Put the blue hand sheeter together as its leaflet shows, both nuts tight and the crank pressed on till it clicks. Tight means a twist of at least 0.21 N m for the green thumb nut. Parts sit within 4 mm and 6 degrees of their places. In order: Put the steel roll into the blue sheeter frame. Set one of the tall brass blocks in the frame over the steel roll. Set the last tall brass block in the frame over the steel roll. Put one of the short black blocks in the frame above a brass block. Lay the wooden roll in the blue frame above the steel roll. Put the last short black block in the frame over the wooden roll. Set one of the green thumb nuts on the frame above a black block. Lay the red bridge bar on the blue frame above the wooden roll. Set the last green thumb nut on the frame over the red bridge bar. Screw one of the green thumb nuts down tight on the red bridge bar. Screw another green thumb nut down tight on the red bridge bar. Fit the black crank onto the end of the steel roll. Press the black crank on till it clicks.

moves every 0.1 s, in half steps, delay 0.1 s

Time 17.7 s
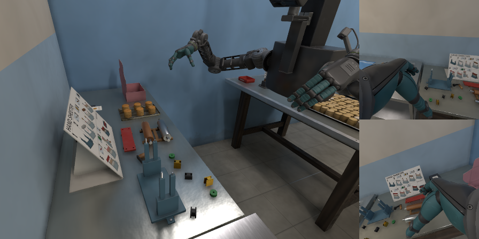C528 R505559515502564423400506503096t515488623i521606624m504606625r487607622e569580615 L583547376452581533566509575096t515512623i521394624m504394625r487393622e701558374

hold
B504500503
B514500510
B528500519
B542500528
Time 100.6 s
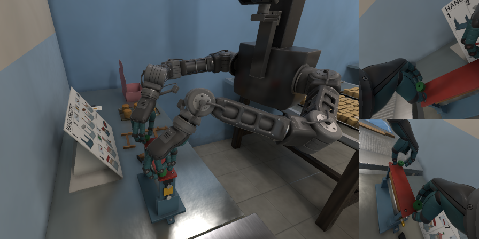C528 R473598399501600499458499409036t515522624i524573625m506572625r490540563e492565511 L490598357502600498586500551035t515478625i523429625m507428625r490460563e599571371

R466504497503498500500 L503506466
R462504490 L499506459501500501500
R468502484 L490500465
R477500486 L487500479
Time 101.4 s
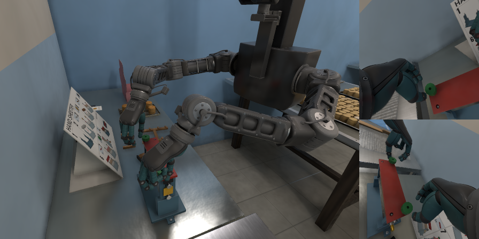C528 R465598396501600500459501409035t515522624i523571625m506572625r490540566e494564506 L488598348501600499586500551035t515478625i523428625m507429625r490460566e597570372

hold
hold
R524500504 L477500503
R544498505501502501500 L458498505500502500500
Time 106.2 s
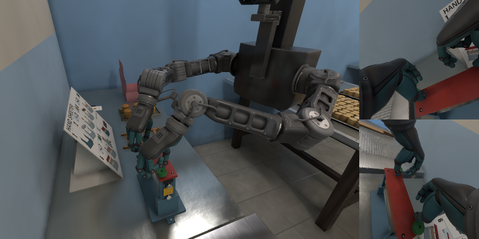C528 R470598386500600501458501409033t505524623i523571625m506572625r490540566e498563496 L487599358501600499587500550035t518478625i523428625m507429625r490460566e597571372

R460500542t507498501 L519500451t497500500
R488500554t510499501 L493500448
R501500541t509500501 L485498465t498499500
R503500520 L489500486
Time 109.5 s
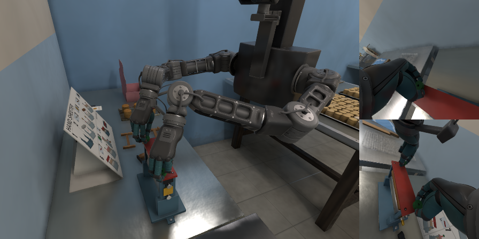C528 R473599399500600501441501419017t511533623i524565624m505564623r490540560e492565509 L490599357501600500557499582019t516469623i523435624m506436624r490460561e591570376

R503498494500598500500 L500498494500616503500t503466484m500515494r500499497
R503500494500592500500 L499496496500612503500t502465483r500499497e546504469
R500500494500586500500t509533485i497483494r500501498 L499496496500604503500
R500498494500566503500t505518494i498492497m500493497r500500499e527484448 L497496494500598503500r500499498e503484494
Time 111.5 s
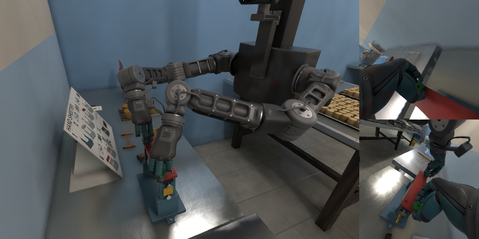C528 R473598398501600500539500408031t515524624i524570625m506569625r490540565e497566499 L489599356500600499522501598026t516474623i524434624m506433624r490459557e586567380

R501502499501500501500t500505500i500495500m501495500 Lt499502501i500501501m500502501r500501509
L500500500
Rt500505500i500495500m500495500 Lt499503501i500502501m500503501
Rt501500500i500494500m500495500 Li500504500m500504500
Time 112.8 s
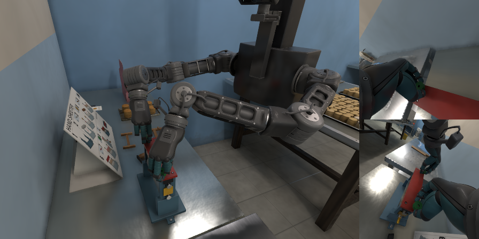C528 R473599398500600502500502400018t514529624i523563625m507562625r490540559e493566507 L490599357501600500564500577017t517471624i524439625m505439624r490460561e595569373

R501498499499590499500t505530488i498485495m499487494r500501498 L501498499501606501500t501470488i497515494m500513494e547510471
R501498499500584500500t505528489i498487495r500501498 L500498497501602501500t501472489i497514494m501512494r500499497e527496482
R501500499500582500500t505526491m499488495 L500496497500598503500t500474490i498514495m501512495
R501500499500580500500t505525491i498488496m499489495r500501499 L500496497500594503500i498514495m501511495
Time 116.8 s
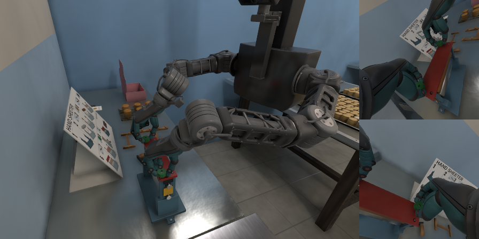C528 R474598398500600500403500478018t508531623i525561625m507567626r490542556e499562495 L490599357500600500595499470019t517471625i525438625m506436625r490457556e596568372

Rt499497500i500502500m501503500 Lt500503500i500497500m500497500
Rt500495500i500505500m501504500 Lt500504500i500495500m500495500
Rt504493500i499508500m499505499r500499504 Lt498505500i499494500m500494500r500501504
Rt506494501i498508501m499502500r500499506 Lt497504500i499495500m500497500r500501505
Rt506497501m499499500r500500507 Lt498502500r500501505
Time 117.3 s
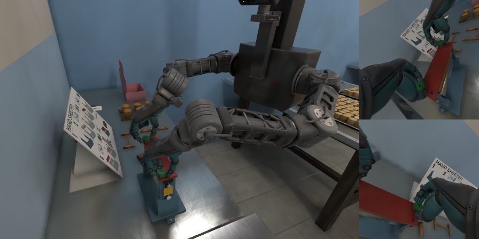C528 R473598398500600501402500478030t509525623i525567625m508572625r490540558e499562495 L489599356500600499595500470030t517476625i524432625m506431625r490458558e595568372

R501500499500498500500i499502500r500500505 L501500499500498500500t499500500r500501505
R501500499500474500500t502501500i500499500m499498500r500500504 L501500499501470499500r500501505
R500500500500444500500e476502546 L500500500501436499500r500501504
R499500501500426500500 L500500503500414500500t499499500
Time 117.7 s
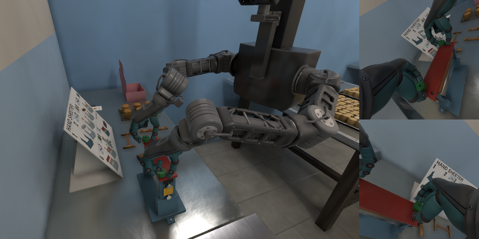C528 R473598398500600501406500467032t514524624i524570625m507570625r490540565e496562499 L490599356501600500599499484032t516477625i524430625m506430625r490459564e599569370

R499500501500422497500t501500500 L500500503500408500500
R500500500500418497500 L500502500500404500500r500500501
R500498500499412499500 L500500500500396500500
R500500500499408501500 L497500503500390500500
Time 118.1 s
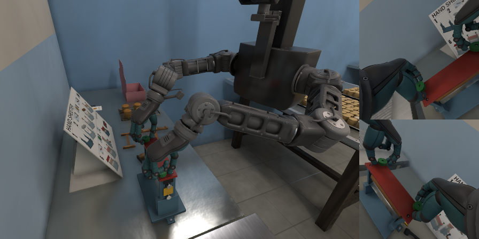C528 R474598398500600501446501416031t515524624i524569626m506570625r490540566e493565508 L490599356501600500582499557031t514476625i524430625m506431625r490460566e600568369

R500500500500406500500 L497502503500388500500
R499498499499406499500 L499502501500390500500t501496500i500503500m500503500
R499500499499408499500 L500500500500424500500t501495500i500505500m500504500
R500502500500410500500t500502500i500497500m500497500 Lt501499500m500504500
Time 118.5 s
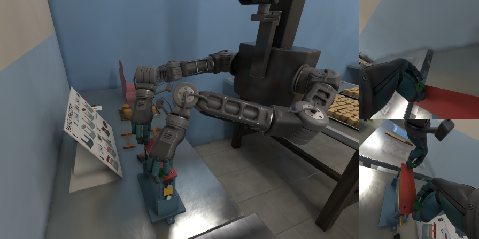C528 R473598398501600501502501400031t515524624i524569626m506570625r490540566e494567506 L489598356500600500529500596029t514475625i524431625m506432625r490460566e587565379

R501500499500434500500t500504500i500494500m500495500 L501502499500504497500i500505500m500504500
R503498497497468500500t500504500m500495500 L501502499499526499500i500505500m500504501
R499500501500504500500t500504500i500494500m500495500e496494507 L500502500500538500500m500504501
R499502501500528500500t500502500i499498500m500499500 L501500501500540500500t500491498i499502499m500501499r500500499
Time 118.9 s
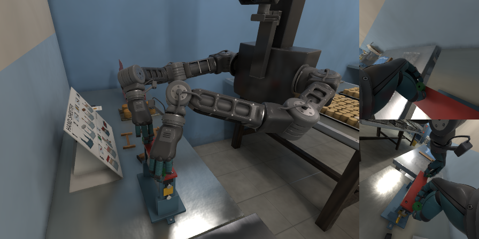C528 R473598398501600500538500408024t515526624i524564626m506565626r490540566e496566500 L489598356500600499534501594023t516475625i524438625m506437626r490460566e590566377

R500500500501538501500t501516495i498491497m500493497r500501498 L501500501500540500500t501476493i498508497m499508496r500500497
R500502500500540500500t503531488i497485494m499486493r500500497 L501500501500540500500t503463485i497515494m499514492
R500500500500540500500t505536484i497481492m499484492 L501500499500542500500t503462483i498518492m499517491r500500497
R500498500500540500500t506527490i498486495m499488495r500500497 L500498497500542500500t502463483i498520492m500519491r500500497
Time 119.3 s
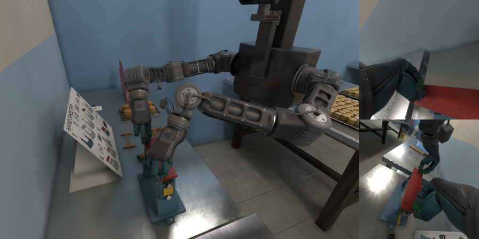C528 R473599398501600501513501401018t512529623i524562625m506563624r490540564e494566506 L489599357501600499560500580018t517470624i523438625m506437625r490459563e595568373

R499498499500542500500t509527490i498486495r500500497 L500498497500540500500t502465484m500518491e523498483
R499498499500542500500t511530488i497485495m500486494 L500498497501540501500t501466485i496517493m499517492r500500497
R497498500500542500500t512531487i497485494m500485493r500500497 L500498497501528501500t500470488i496514495m498515493r500500497
R497498500500540500500t514529488i497487495m500486493 L500498497500512500500t500472489i496513495m499514494
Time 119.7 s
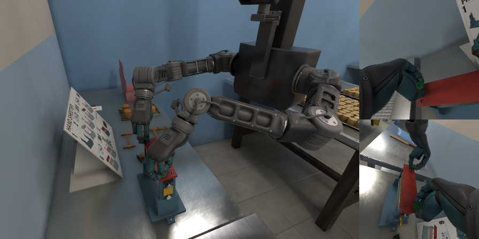C528 R474599398501600501484501401017t507530623i524561625m506563625r490540561e492566509 L490599357500600500580500560018t517470624i524439625m506437625r490459560e599569370

R497498500499530501500t516526490i497489496m499486494r500501497 Lt500474490m500513494r500499497
Rt518524491i497490496m499487494 L500498497500500500500t500476492i498512496m499512495
Rt519523492r500501498 Lt500477492
Rt519523492i498491496r500501499 Lr500499499
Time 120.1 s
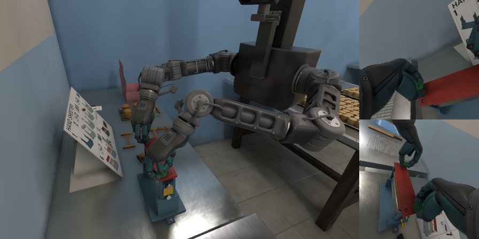C528 R474599398500600500468500405018t507530623i524560625m507564625r490541557e492566510 L490599357500600500582500557018t517471624i524438625m506437625r490458557e599569370

Rt514521493i498492497m499489495 Lt499478492i498511496m500511495
Rt507510498i499496499m499495498 L500498497500510500500t499476492i498512496m500512495r500499499
R494498500t493500499i500501500m500501500r500499501 L500498497500528500500t500475491i497513495
Rt494497499i500503500m500502500 L499498496500538500500m499513494
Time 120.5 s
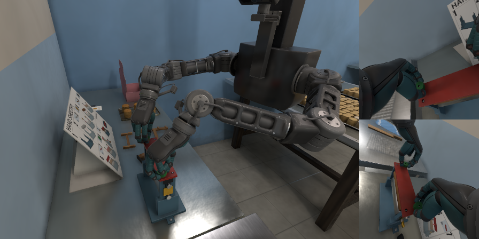C528 R474599398500600500468500405019t512529624i524561625m507565625r490542557e492566510 L490599357500600500585500553018t516471624i524438625m507437625r490457556e600569369

Rt495496499i500505500m500504500 L500498497500540500500
R496486504501506499500t500491500i500511500m500509500r500499503e499488504 L500498497500540500500t500474490
R497468508500512497500t504492501i500512500m500507500r500499505e496478507 L499498496500540500500t500473490m499513494
R497460514497522497500t506495501i499510500m500504500r500499506 L499498496500540500500
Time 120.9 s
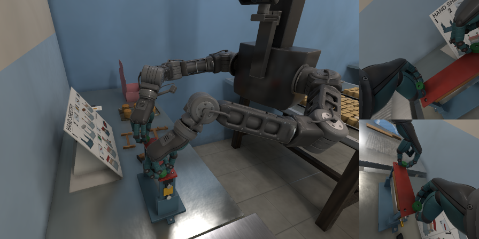C528 R473595399501600500463501407037t509521623i524571625m507573625r490540560e492563511 L490599357501600500597499523018t516471624i523438625m506437625r490457556e601569369

R496470521496530499500t505499501i499503500r500500505 L499498496499542501500t500472489i498514495
R497482523496534499500i500499500r500500504 L499498496499542501500m500513494
R497492520497530497500t502501500 L499498496500540500500
R496498516497528497500t501501500 L499498496500540500500
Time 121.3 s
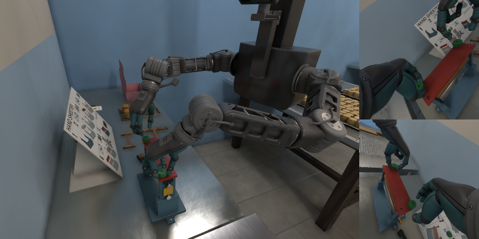C528 R473591403502600497446499416040t514519624i524574625m507574625r490540565e490562515 L490599357501600499600499498018t516471624i523438625m506437625r490457556e599569370

R494500514494526497500 L499498496501540501500
R497504514496526499500 L497498497500530503500
R497506514497524497500 L497498497499514501500t499473490i498513495
R497508511497522497500
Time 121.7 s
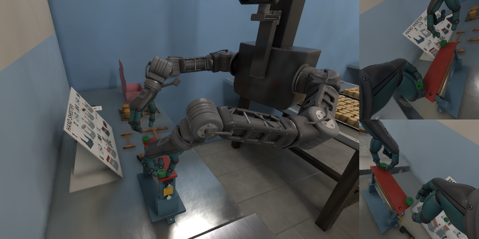C528 R472592407503600494429498429039t515520624i524574625m507574625r490540566e490562517 L490599357500600500597500474018t517471624i524438625m506437625r490457556e596569372

R497508511497522497500
R497512511497524497500
R496514513496526499500e499502507
R494518514496528499500e499502507
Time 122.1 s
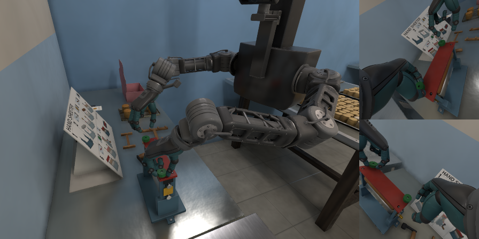C528 R471594409504600491420497441039t515520624i524574625m507574625r490540566e489564519 L490599357501600500597499474018t517471624i524438625m506437625r490457556e596568372

R496518516497530497500
R497520514497532497500
R497520514496532499500 Lt498474491i498513496m500512495
R496524516494534497500
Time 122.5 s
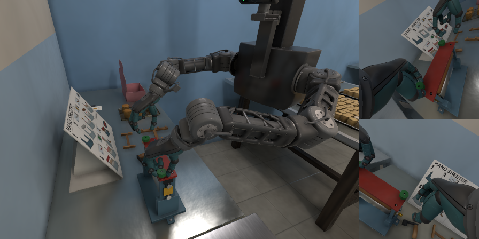C528 R471598412503599488408497460039t515520624i524574625m507574625r490540566e489565519 L490599357501600500597499474018t516471624i524438625m506437625r490457556e596568372

R496528518496536496500
R496528518496536496500 Lt498475491i498512496
R497528517494536497500 Lt498476491i498511496m499511495
R496530516494538497500e503512494 Lt498477492i498510496
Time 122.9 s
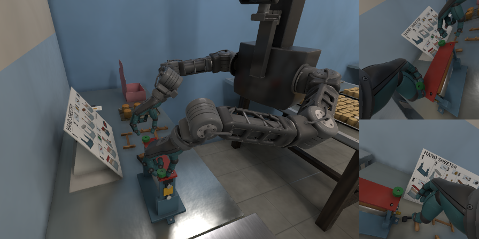C528 R470603416501599483401499485039t515520624i524574625m507574625r490540566e490569519 L490599357501600500597499474019t515471624i524439625m507437625r490457556e596568372

R496530516497538497500e503508492
R494530517497538497500 Lt499477492
R497530517494538497500 Lt499476491
R497530517494538497500 Li498511496
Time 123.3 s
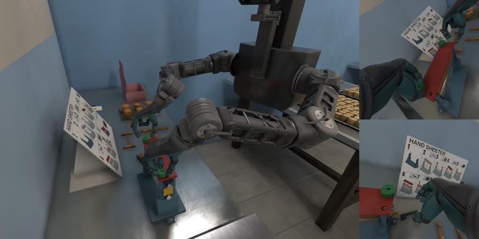C528 R469610420498598480401501512039t515520624i524574625m507574625r490540566e491572518 L490599357501600500597499474019t515471624i524439625m507437625r490457556e596569372

R496530518496538496500 Lt499475491m499512495
R494530517496538496500 Lt500474491i498512496
R497530517494538497500
R497530517494538497500
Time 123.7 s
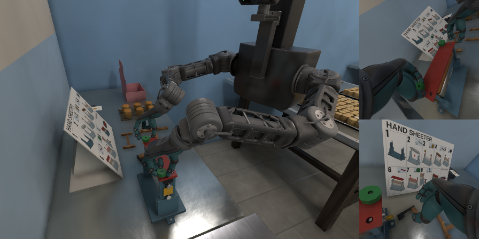C528 R468616424495597477408504539039t515520624i524574625m507574625r490540566e492577516 L490599357501600500597499474018t515471624i524439625m506437625r490457556e596569372

R497530517496538496500
R496530516496538496500e509516489
R496530516496538499500e509516492
R496528516496536499500e509516492
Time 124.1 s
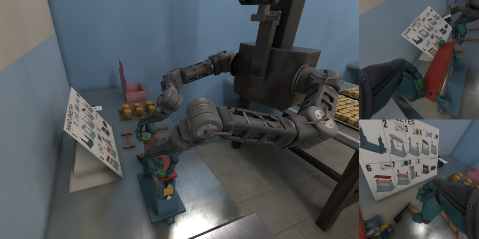C528 R468623428490596476425508565039t515520624i524574625m507574625r490540566e494581514 L490599357501600500597499474018t515471624i524439625m506437625r490457556e596569372

R496528516494534497500e507516493 Lt500475491i497511496
R497520511497526497500e506512494
R499510504499514499500
R499502499
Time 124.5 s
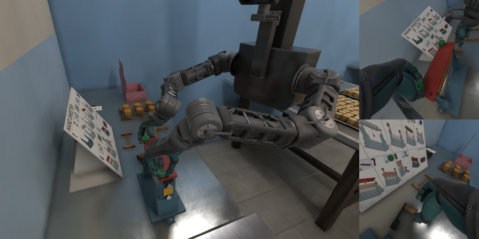C528 R467628430487596475438511578039t515520624i524574625m507574625r490540566e495583512 L490599357501600500597499474019t515471624i524439625m506437625r490457556e596569372

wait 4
R499498499
hold
hold
R490518496 Lt500477492i498511496m500511495
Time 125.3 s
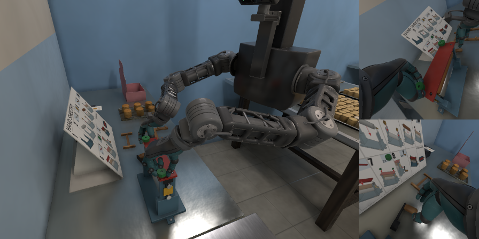C528 R467628430487596475438511578039t515520624i524574625m507574625r490540566e495583512 L490599357501600500597499474019t515471624i523439625m506437625r490457556e596569372

R483538494 L499498496500494500500t500489497i499505498m500505498
R484546496 L499498496500462500500t500501500i500499500m500499500
R489540497 L497500497500428500500t500503500i500497500m499498500e526528489
R494536494 L500500497500408500500t500504500i500496500m500496500e511546503
